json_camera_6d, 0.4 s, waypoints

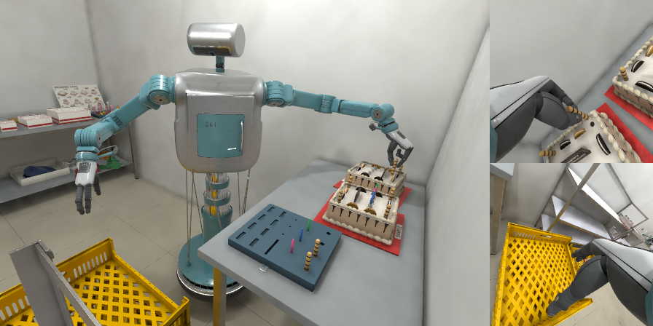R -532 132 841, -5 92 38, 19 38 -90, 96, tips 15 -12 123, 21 106 124, 4 106 125. L 630 3 1004, -5 92 38, -72 -30 62, 1, tips 16 -35 124, 17 -57 126, 6 -44 63. Base. Camera 506, 5 -92 -38
{"right": {"position": [-0.532, 0.132, 0.841], "rotation": [0.980, -0.025, 0.198, 0.192, 0.384, -0.903], "gripper": 0.096, "thumb": [0.015, -0.012, 0.123], "index": [0.021, 0.106, 0.124], "middle": [0.004, 0.106, 0.125]}, "left": {"position": [0.630, 0.003, 1.004], "rotation": [-0.689, 0.240, -0.684, -0.723, -0.297, 0.624], "gripper": 0.001, "thumb": [0.016, -0.035, 0.124], "index": [0.017, -0.057, 0.126], "middle": [0.006, -0.044, 0.063]}, "base": [0.000, 0.000, 0.000]}

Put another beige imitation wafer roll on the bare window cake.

{"right": {"position": [-0.532, 0.133, 0.841], "rotation": [0.980, -0.024, 0.198, 0.192, 0.384, -0.903], "gripper": 0.096, "thumb": [0.015, -0.012, 0.123], "index": [0.021, 0.106, 0.124], "middle": [0.004, 0.106, 0.125]}, "left": {"position": [0.637, 0.034, 1.025], "rotation": [-0.693, 0.239, -0.680, -0.719, -0.300, 0.627], "gripper": 0.000, "thumb": [0.016, -0.046, 0.120], "index": [0.018, -0.045, 0.122], "middle": [0.006, -0.044, 0.063]}, "base": [0.000, 0.000, 0.000]}
